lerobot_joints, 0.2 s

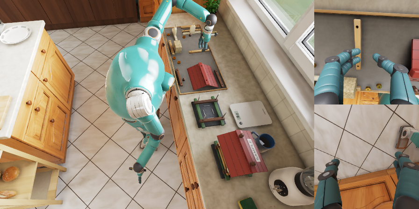R joints 33 0 142 66 164 53 -34, 2 -435 414, 1 0 -100, 0 100 0, 126, tips 0 -75 146, 12 74 147, -12 74 147. L joints 89 97 -80 110 -80 81 -45, 406 411 970, -1 3 -100, 22 -97 -3, 28, tips 0 23 145, 12 -22 146, -12 -22 147. Torso joints 467. Base. Camera 149 -631 1866, -4 50 -86, 100 8 0
{"right_j1.pos": 32.9, "right_j2.pos": 0.5, "right_j3.pos": 142.1, "right_j4.pos": 66.1, "right_j5.pos": 164.3, "right_j6.pos": 52.8, "right_j7.pos": -34.1, "right_grip.pos": 100, "right_thumb_x.pos": 0.0, "right_thumb_y.pos": -74.9, "right_thumb_z.pos": 145.6, "right_index_x.pos": 11.5, "right_index_y.pos": 73.7, "right_index_z.pos": 146.7, "right_middle_x.pos": -11.5, "right_middle_y.pos": 73.7, "right_middle_z.pos": 146.7, "left_j1.pos": 89.4, "left_j2.pos": 97.3, "left_j3.pos": -80.3, "left_j4.pos": 110.2, "left_j5.pos": -79.7, "left_j6.pos": 80.9, "left_j7.pos": -45.1, "left_grip.pos": 22, "left_thumb_x.pos": 0.0, "left_thumb_y.pos": 23.1, "left_thumb_z.pos": 145.1, "left_index_x.pos": 11.5, "left_index_y.pos": -22.4, "left_index_z.pos": 146.2, "left_middle_x.pos": -11.5, "left_middle_y.pos": -22.3, "left_middle_z.pos": 146.9, "t1.pos": 467.4, "forward.pos": 0.0, "left.pos": 0.0, "turn_left.pos": 0.0}

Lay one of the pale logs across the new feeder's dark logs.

{"right_j1.pos": 32.9, "right_j2.pos": 0.5, "right_j3.pos": 142.1, "right_j4.pos": 66.0, "right_j5.pos": 164.2, "right_j6.pos": 52.8, "right_j7.pos": -34.0, "right_grip.pos": 100, "right_thumb_x.pos": 0.0, "right_thumb_y.pos": -74.9, "right_thumb_z.pos": 145.6, "right_index_x.pos": 11.5, "right_index_y.pos": 73.6, "right_index_z.pos": 146.8, "right_middle_x.pos": -11.5, "right_middle_y.pos": 73.6, "right_middle_z.pos": 146.8, "left_j1.pos": 87.1, "left_j2.pos": 101.0, "left_j3.pos": -80.8, "left_j4.pos": 110.3, "left_j5.pos": -79.8, "left_j6.pos": 79.1, "left_j7.pos": -49.1, "left_grip.pos": 23, "left_thumb_x.pos": 0.0, "left_thumb_y.pos": 23.6, "left_thumb_z.pos": 145.1, "left_index_x.pos": 11.5, "left_index_y.pos": -22.6, "left_index_z.pos": 146.1, "left_middle_x.pos": -11.5, "left_middle_y.pos": -22.8, "left_middle_z.pos": 146.9, "t1.pos": 467.4, "forward.pos": 0.0, "left.pos": -0.1, "turn_left.pos": 0.0}
